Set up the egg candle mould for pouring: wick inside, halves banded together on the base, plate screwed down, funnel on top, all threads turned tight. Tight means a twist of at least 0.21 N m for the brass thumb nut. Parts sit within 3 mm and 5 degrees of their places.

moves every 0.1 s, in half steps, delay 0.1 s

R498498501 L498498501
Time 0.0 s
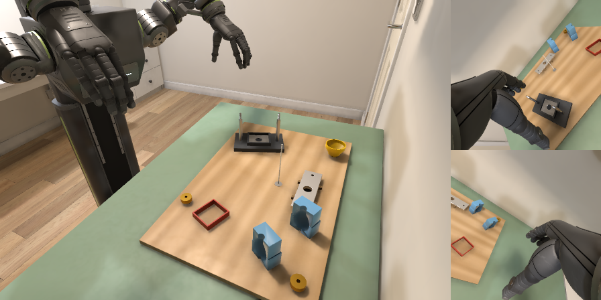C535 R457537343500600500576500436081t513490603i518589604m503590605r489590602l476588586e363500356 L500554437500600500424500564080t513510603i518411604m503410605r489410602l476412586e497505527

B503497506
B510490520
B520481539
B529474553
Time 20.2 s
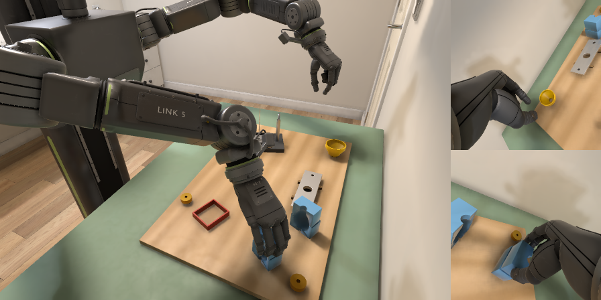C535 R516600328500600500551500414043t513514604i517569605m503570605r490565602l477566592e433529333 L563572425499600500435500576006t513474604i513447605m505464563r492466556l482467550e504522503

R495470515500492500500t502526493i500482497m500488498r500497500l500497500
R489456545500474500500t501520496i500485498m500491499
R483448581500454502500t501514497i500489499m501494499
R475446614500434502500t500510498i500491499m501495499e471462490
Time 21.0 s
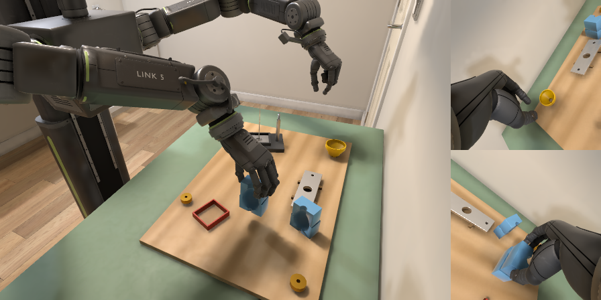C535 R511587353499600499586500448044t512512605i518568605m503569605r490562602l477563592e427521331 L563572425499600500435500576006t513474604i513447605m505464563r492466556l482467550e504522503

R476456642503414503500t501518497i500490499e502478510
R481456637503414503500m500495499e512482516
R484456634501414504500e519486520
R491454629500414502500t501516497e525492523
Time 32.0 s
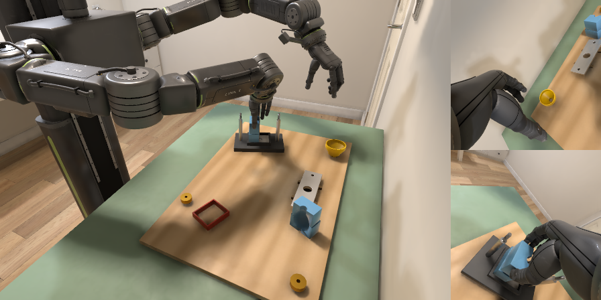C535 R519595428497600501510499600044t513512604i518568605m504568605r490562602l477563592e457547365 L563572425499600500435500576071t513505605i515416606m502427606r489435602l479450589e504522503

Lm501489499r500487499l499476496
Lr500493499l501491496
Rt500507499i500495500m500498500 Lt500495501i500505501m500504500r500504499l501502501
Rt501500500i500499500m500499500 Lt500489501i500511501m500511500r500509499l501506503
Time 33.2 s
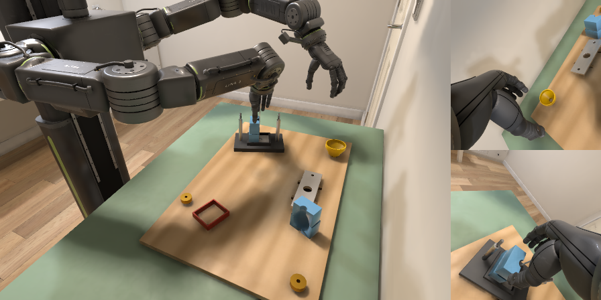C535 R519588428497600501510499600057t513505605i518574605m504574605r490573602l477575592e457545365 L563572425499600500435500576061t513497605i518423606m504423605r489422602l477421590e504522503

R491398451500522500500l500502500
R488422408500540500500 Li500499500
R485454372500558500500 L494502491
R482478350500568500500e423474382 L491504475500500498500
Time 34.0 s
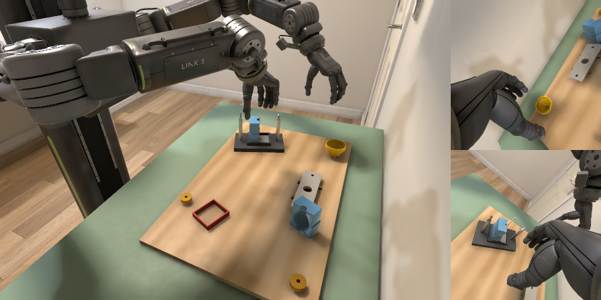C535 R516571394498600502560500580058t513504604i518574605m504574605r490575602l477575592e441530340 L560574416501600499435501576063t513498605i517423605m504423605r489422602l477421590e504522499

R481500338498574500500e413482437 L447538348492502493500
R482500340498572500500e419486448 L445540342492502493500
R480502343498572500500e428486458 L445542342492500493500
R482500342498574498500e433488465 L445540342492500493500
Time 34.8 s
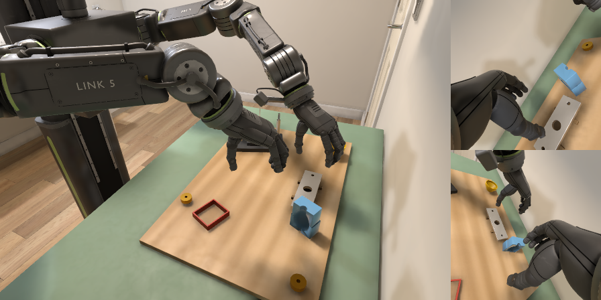C535 R510572341500600502600500510058t513504604i518574605m504574605r490575602l477575592e415525323 L545587366507599492436511576063t513498605i517423605m504423605r489422602l477421590e502527459

R484498348496572501500e480500492 L457530378492500493500e436584383
R484500360496566501500e489502496 L469522415e446572413
R487500384496556501500e498500500 L481516451e459552443
R490498416496542501500e505496503 L489508476
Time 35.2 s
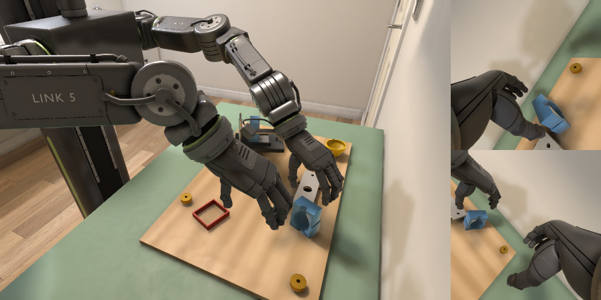C535 R508572317500600502596501471058t513504604i518574605m504574605r490575602l477575592e410525321 L538592346510599489437514576063t513498605i517423605m504423605r489422602l477421590e493539440

R495498448498526500500 L494504489498500498500
hold
R498498492
hold
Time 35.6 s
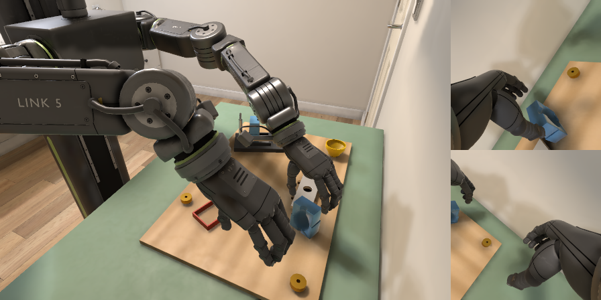C535 R507572307500600501590501457058t513504604i518574605m504574605r490575602l477575592e410525321 L537593344510599489437515576063t513498605i517423605m504423605r489422602l477421590e489543436

hold
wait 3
R501498506 L497498507
R502498508 L498496509
hold
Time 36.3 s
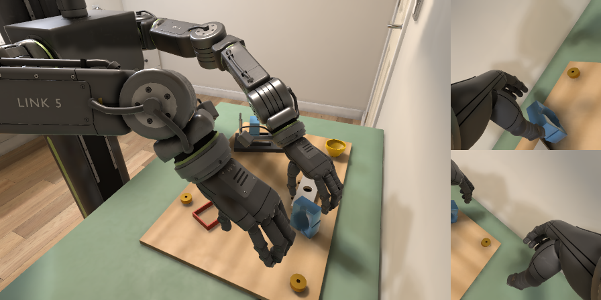C535 R507572307500600501590501457058t513504604i518574605m504574605r490575602l477575592e410524321 L537593344510599488437516576063t513498605i517423605m504423605r489422602l477421590e489543436

hold
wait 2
L497504505
Re502502502 L495512507e500518500
L495524507500498500500e498528500
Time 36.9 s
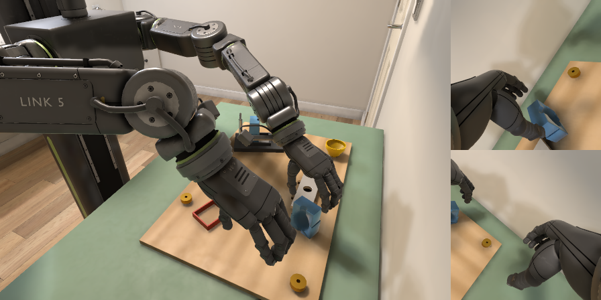C535 R507572308500600501590501457058t513504604i518574605m504574605r490575602l477575592e410524321 L537593344511599488437516576063t513498605i517423605m504423605r489422602l477421590e490542436

L496532509e500538500
L497530507
L497522507
L497512505
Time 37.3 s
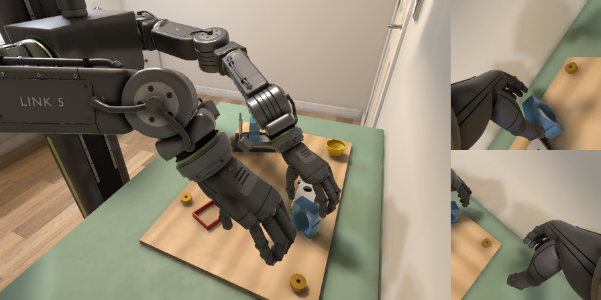C535 R507572308500600501590501457058t513504604i518574605m504574605r490575602l477575592e410524321 L537598345510599489436515576063t513498605i517423605m504423605r489422602l477421590e490547437

L497506505498500500500
Le498514498
hold
L497500505
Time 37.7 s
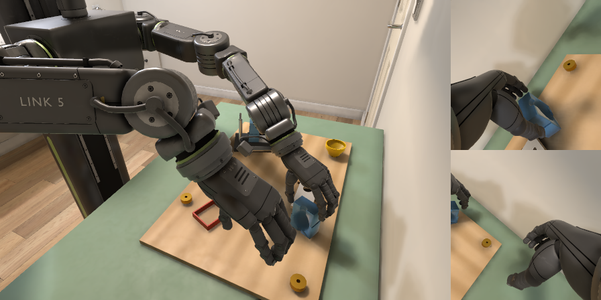C535 R507572308500600501590501457058t513504604i518574605m504574605r490575602l477575592e410524321 L537600345510599488436516575063t513498605i517423605m504423605r489422602l477421590e490548437

hold
hold
hold
Lt500496500i500505500m500505500r500506500l500505501
Lt500490500i500510500m500511500r500512500l500511501
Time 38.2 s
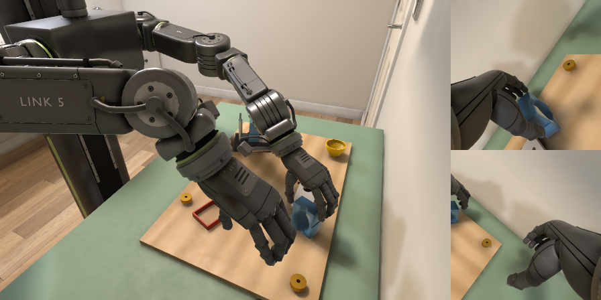C535 R507572308500600501590501457058t513504604i518574605m504574605r490575602l477575592e410524321 L537600345510599488436516575063t513498605i517423605m504423605r489422602l477421590e490549438

Lt500490500i500511500m500511500l500507501
Lt500496500i500502500m500501500r500505500l500503500
Lt501484498i500507499m500503499r500502500l500502500
Lt502468492i500515498m500507498
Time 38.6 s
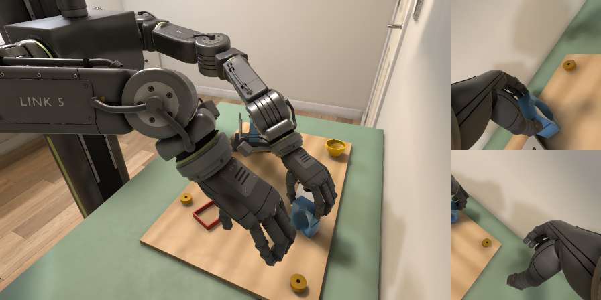C535 R507572308500600501590501457058t513504604i518574605m504574605r490575602l477575592e410524321 L537600345510599488436516575046t513491605i517432606m504431606r489433602l477430592e490549438

Lt504461486i500521496m500511497
Lt503466489i499520496
L497488505t503469490i499521496m500515497r500505500l500505500
L497474505t502476494i499518497m500512498
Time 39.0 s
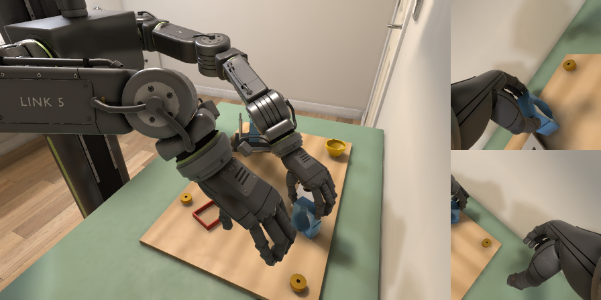C535 R507572308500600501590501457058t513504604i518574605m504574605r490575602l477575592e410524321 L537600345510599488436516575042t513485604i518431605m504430605r489434602l477432592e490549438

L496448509500502500500t501483496i500514498m500510499e510486510
L496420519500504500500t500488498i500511499m500507499r500502500
L493402544500512500500t500491498i500508499m500506499
L490398584502522500500t500493499i500506499m500505499
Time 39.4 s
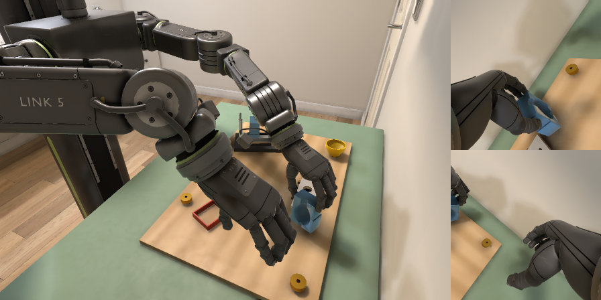C535 R507572308500600501590501457058t513504604i518574605m504574605r490575602l477575592e410524321 L537594345510599488437516576043t513488604i517432605m503431605r490438602l477437592e492547440

R499496504 L487406619502532502500t499494500i500505500m500504500
L482418645503538503500t500491500i500506500e567464659
L481432658503542503500t500486498i500507499m500505499e551472669
L478442662505546503500t501483497i500509499
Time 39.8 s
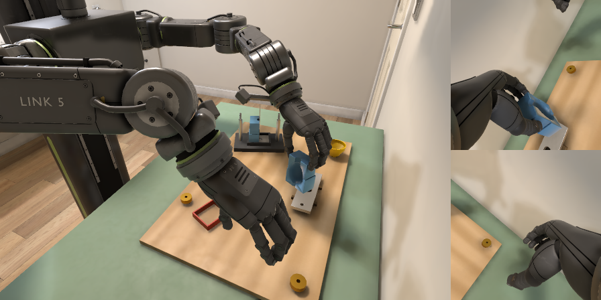C535 R507572308500600501590501457058t513504604i518574605m504574605r490575602l477575592e410524321 L535579361509599488448515584045t512490605i517433605m503432606r490439602l477437592e504540460

L479454666505548503500
L479460668505548503500t501485498i500508499
L480472670505548503500t500486498
L480480670505548503500t500487498
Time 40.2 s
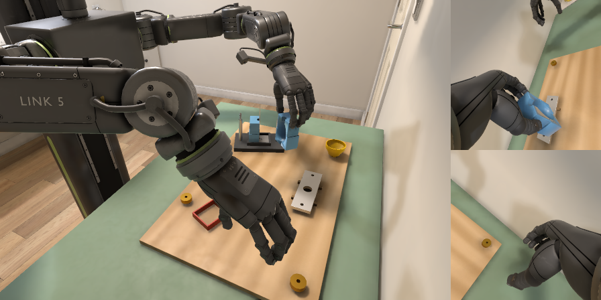C535 R507572308500600501590501457058t513504604i518574605m504574605r490575602l477575592e410525321 L532570387505599488471513595044t513489604i518432605m503432605r490439602l477437592e508538487

L479492666507548503500e475514628
L479506658507544503500i500507499
L482530635505538503500
L487558599503528503500
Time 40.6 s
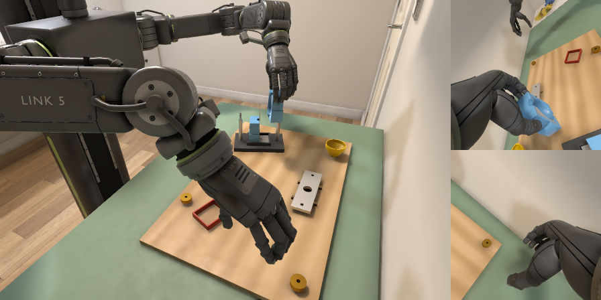C535 R507572308500600501590501457058t513504604i518574605m504574605r490575602l477575592e410525321 L529568413502599490496510599044t512489604i518433605m503432605r490439602l477437592e504540510

L491586561503518503500
L494602530
L497596513
L497576505
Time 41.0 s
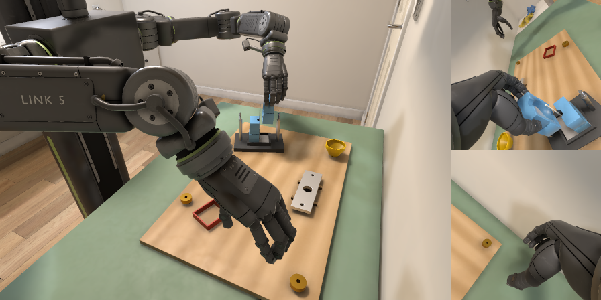C535 R507572308500600501590501457058t513504604i518574605m504574605r490575602l477575592e410525321 L528580426500600491509509599044t512489604i518433605m503432605r490439602l477437592e501546519

L497550503
L498528502
L498514500
hold
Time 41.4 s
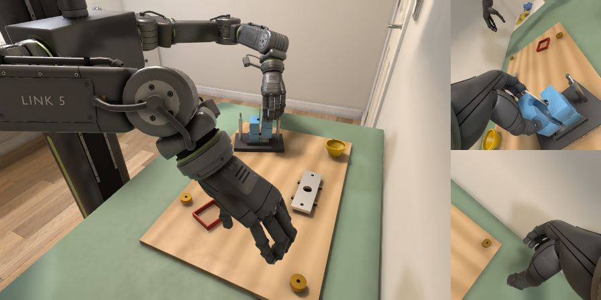C535 R507572308500600501590501457058t513504604i518574605m504574605r490575602l477575592e410525321 L528590427499600491509509599044t512489604i518433605m503432605r490439602l477437592e500550520

hold
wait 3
L498498500
L498498498e502494498
hold
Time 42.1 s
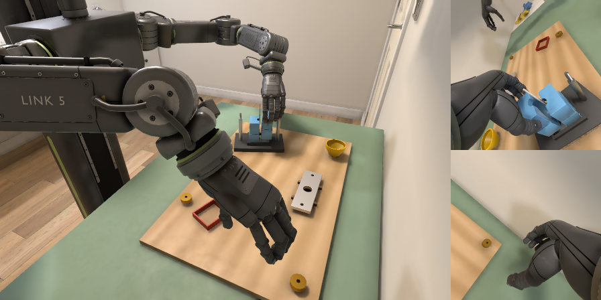C535 R507572308500600501590501457058t513504604i518574605m504574605r490575602l477575592e410525321 L528591427499600491509509599044t512489604i518433605m503432605r490439602l477437592e500551520

hold
hold
hold
L498500500500500498500
L498500500501502496500
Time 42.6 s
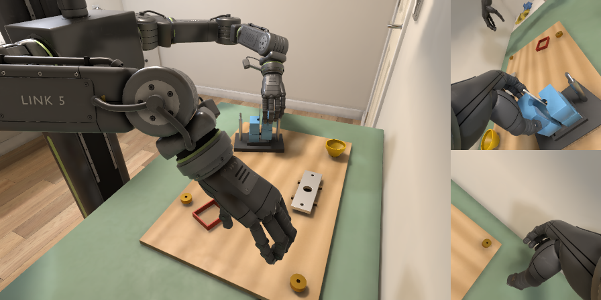C535 R507572308500600501590501457058t513504604i518574605m504574605r490575602l477575592e410524321 L528591426499600491509509599044t512489604i518433605m503432605r490439602l477437592e500550520

L498500498503502493500
L498498498504502491500t502487499i499508500
L498498498
L498498498503500493500
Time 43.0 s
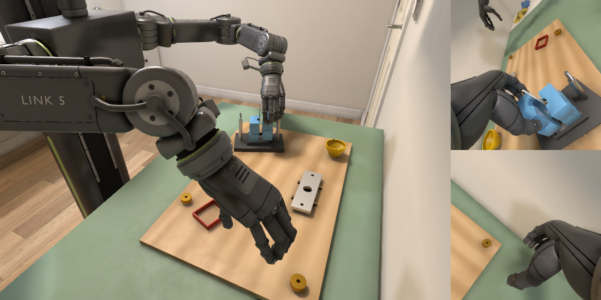C535 R507572308500600501590501457058t513504604i518574605m504574605r490575602l477575592e410524321 L528592426503600493510507599044t513489604i517432605m503432605r490439602l477437592e500550520

L492502502
L486504503
L484506503t500487498m501505499
L484506501
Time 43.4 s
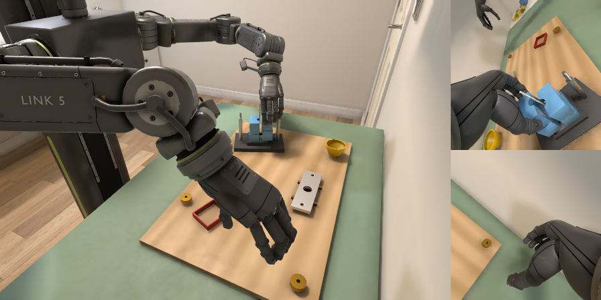C535 R507572308500600501590501457058t513504604i518574605m504574605r490575602l477575592e410524321 L527592426505600494510506599044t513489605i517432606m503432605r490439602l477437592e500549520

L488506501
L490504500
L492504502
L494504501
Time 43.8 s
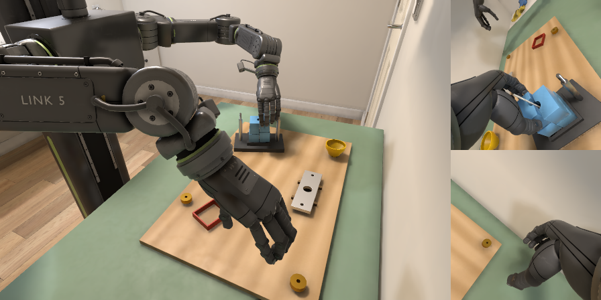C535 R507572308500600501590501457058t513504604i518574605m504574605r490575602l477575592e410524321 L525593426505600494510506599044t513489605i517432606m504432605r490439602l477437592e500550520

L496504499
hold
Lt499487498
L498500500496500499500
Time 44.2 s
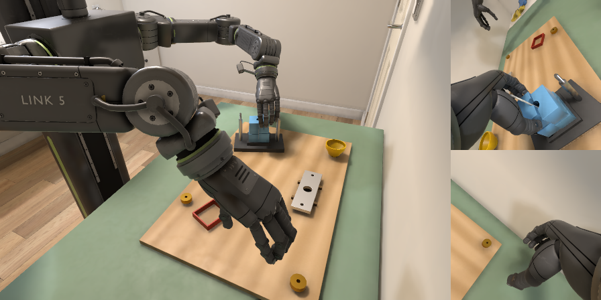C535 R507572308500600501590501457058t513504604i518574605m504574605r490575602l477575592e410524321 L525594426505600494510506599044t513489605i517433606m504432605r490439602l477437592e500550521

L499500504492500500500
L500502508490500500500
L500504508490500500500
L500506508492500500500
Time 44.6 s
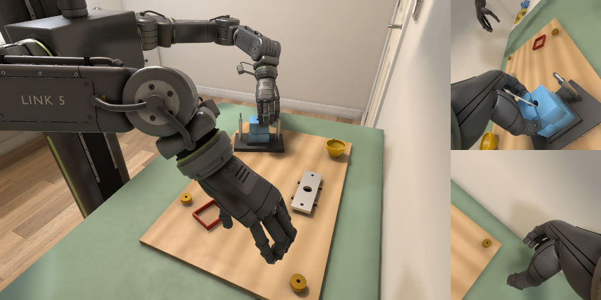C535 R507572308500600501590501457058t513504604i518574605m504574605r490575602l477575592e410524321 L525594426505599490510510599044t512489604i517433606m504432605r490439602l477437592e499551522

L499506506
L499506504
hold
hold
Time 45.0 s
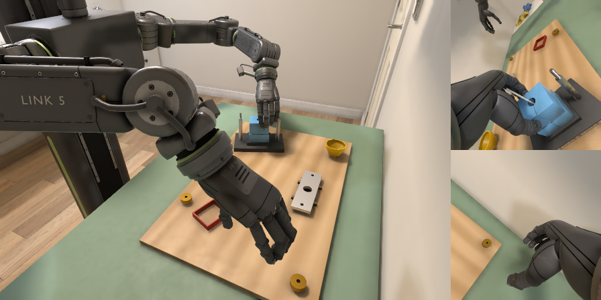C535 R507572308500600501590501457058t513504604i518574605m504574605r490575602l477575592e410524321 L525596427505599487510513599044t512489604i517433606m504432605r490439602l477437592e498552523

L498500500
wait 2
Lt501493500i500504500m500503500
Lt501500500i500500501m500501500
Lt500501500i500499500m500499500r500499500l500499500
L498496500t500501500i500498500m500498500r500498500l500498500
L498484500t500502500i500498500m500497500r500497500l500497500
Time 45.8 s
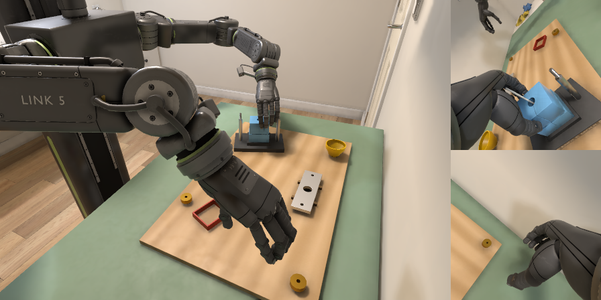C535 R507572308500600501590501457058t513504604i518574605m504574605r490575602l477575592e410524321 L525596427505599487510513599046t512491605i517432606m504432606r490439602l477437592e498552523

L498464500t500502500i500497500m500497500r500496500l500496500
L498434500t500508500i500492500m500492500r500487500l500488499
L495406497t500510500i500489499m500490500r500484500l500485498
L488390482500494502500r500486500e513458483
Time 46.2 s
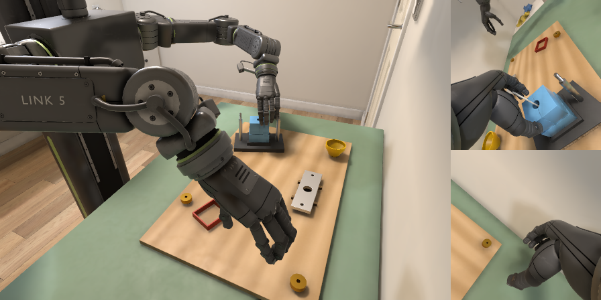C535 R507572308500600501590501457058t513504604i518574605m504574605r490575602l477575592e410524321 L525591427505599487510512599054t512494605i517428606m504427606r489433602l477431592e498550524

L477394458501486506500t501504500e521454465
L458430419502474510500i501499500l500498499e530460440
L442472386503464514500
L432510363504456518500
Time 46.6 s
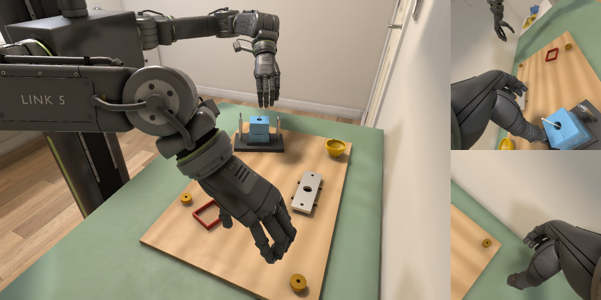C535 R507572308500600501590501457058t513504604i518574605m504574605r490575602l477575592e410525321 L522575421503599488503512599070t512502605i517419605m504419605r489419602l476419589e501544520

L426530356504452518500
L426544356502452518500
L426552358501454516500
L427562360499454516500e509526355
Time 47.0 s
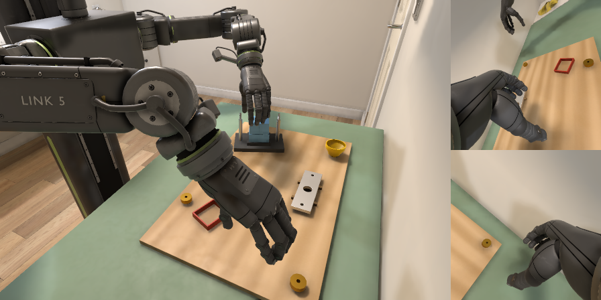C535 R507572308500600501590501457058t513504604i518574605m504574605r490575602l477575592e410524321 L511578399496600491477508597070t513502605i518419605m504419605r489419602l477420590e507542501

L428570364498454517500e497536353
L430576366496454517500e484544352
L431582372496456517500e471556357
L437582381495460515500e463556367
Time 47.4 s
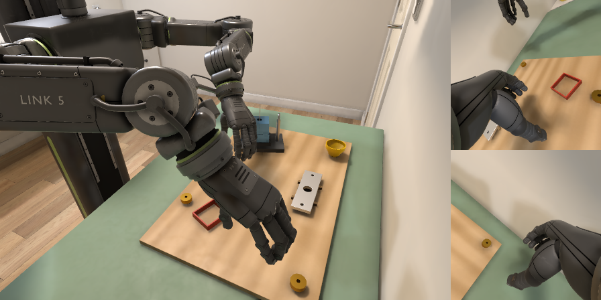C535 R507572308500600501590501457058t513504604i518574605m504574605r490575602l477575592e410524321 L500589377488599489453504588070t513502605i518419605m504419605r489419602l477420590e507546477

L443578396497466513500
L459564425498474509500
L474548455497484505500
L488532480
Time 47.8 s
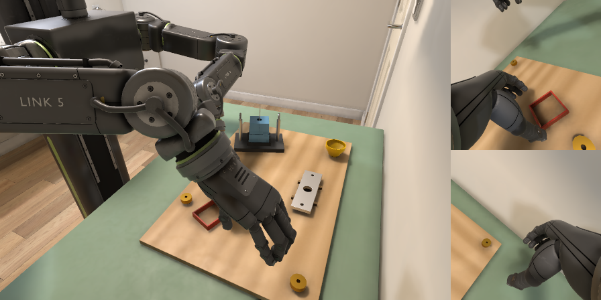C535 R507572308500600501590501457058t513504604i518574605m504574605r490575602l477575592e410525321 L490601358483597485436500577070t513502605i518419605m504419605r489419602l477420590e501554457

L495520495
hold
L498504502
hold
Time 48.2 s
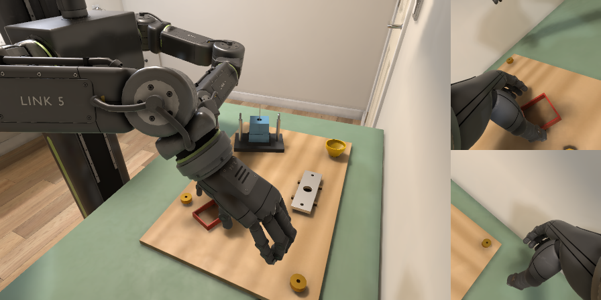C535 R507572308500600501590501457058t513504604i518574605m504574605r490575602l477575592e410525321 L489606356482597484434500575070t513502605i518419605m504419605r489419602l477420590e500558454

L498500502
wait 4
L499498504
hold
hold
L501498504
hold
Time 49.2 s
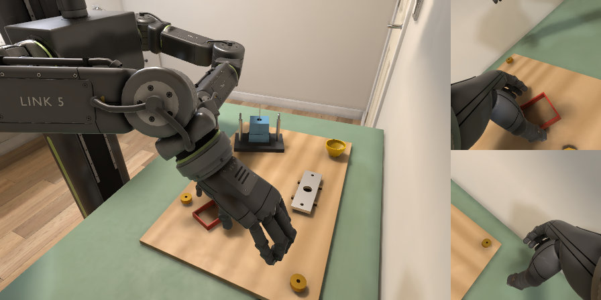C535 R507572308500600501590501457058t513504604i518574605m504574605r490575602l477575592e410525321 L489606356482597484434500575070t513502605i518419605m504419605r489419602l477420590e500558454

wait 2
L498506502
L498512502
L498524502
L498530502
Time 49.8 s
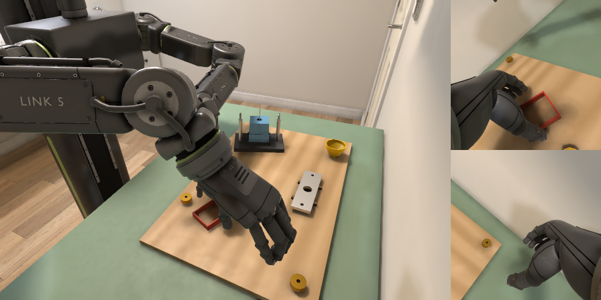C535 R507572308500600501590501457058t513504604i518574605m504574605r490575602l477575592e410525321 L489607356482597484434500575070t513502605i518419605m504419605r489419602l477420590e500558455

L498530502500498502500
L498522502
L500512502
L500508502
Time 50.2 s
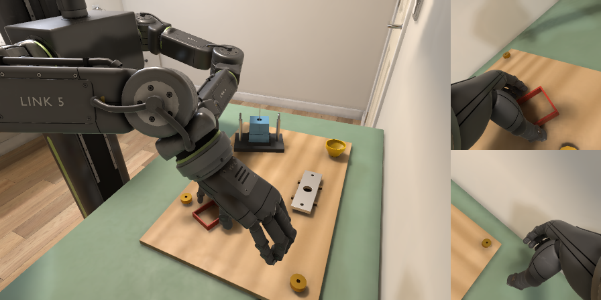C535 R507572308500600501590501457058t513504604i518574605m504574605r490575602l477575592e410525321 L489612356482597484433500574070t513502605i518419605m504419605r489419602l477420590e499561454

hold
hold
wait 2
Lt500495500i500506500m500505500r500505500l500505502
Lt500490500i500511500m500511500r500511500
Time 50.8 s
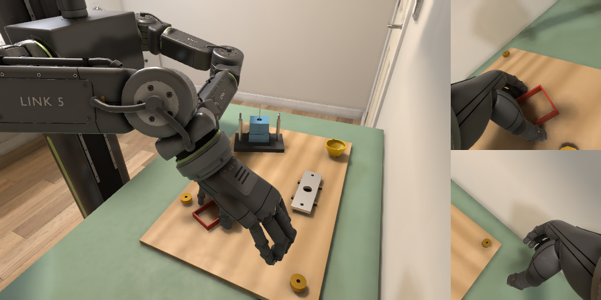C535 R507572308500600501590501457058t513504604i518574605m504574605r490575602l477575592e410525321 L489613356482597484433500574070t513502605i518419605m504419605r489419602l477420590e498562454

Lt500497500i500501500m500501500r500505500l500503501
Lt500491500i500504500m500502500r500505500l500504500
Lt501484499i500508500m500504499r500503500l500504500
Lt501481498i499511499m500507499l500502500
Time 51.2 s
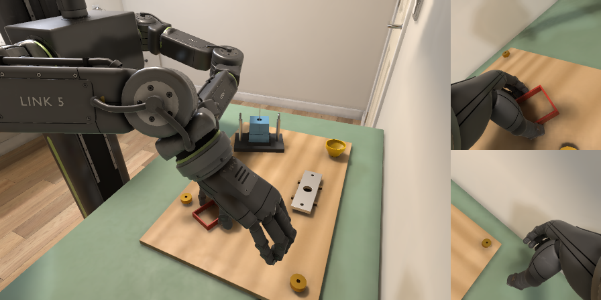C535 R507572308500600501590501457058t513504604i518574605m504574605r490575602l477575592e410525321 L489613356482597484433500574058t513495605i518425606m504424606r489427602l477426592e499562454

L498498502t501483498i499510499m500506499l499501499
Lt500483497i500511499m500506499r500503500l499501498
L499494506500502500500
L505484513500504500500m500506500
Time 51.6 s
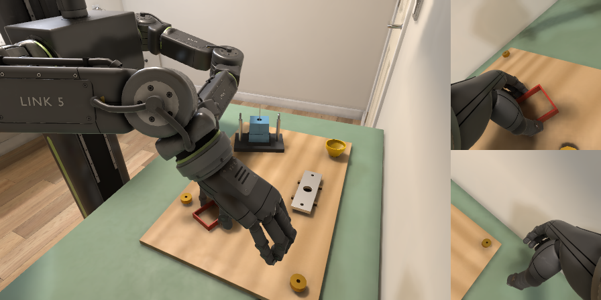C535 R507572308500600501590501457058t513504604i518574605m504574605r490575602l477575592e410525321 L489613356482597484433500574050t514491605i517428605m504428605r489428602l477432594e498562454

L515470532502510500500t500484498m500505500
L529454557502518500500t500486499i500509500m500504500e531464557
L539438584504526499500t499489499i500507500e539454586
L549426604504534499500t499490500m500503500r500502500e541442606
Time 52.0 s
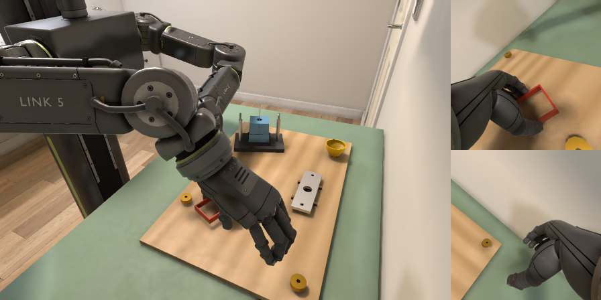C535 R507572308500600501590501457058t513504604i518574605m504574605r490575602l477575592e410525321 L491609360481597486436499577050t513491604i518428605m504428605r489428602l477432591e501559458

L554420617506538499500t499490500i500506500
L557418623506540499500
L558418625506542499500t501484498i499508499m500504499
L557416623506542499500t501481497i499509499r501503500
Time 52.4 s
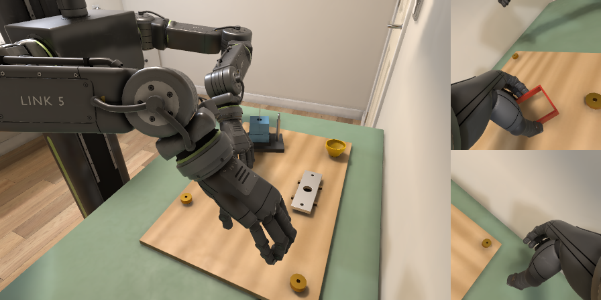C535 R507572308500600501590501457058t513504604i518574605m504574605r490575602l477575592e410524321 L500597377480598492452498588051t512492605i518429605m504428605r489428602l477432591e507550476

L557416623506542499500i500510499m500505499
L557414623506542499500i500510500
L558416625506542499500t500485499i500509500m500504500r500502500
Re502502502 L556416625506542499500t500488499i500508500e486472577
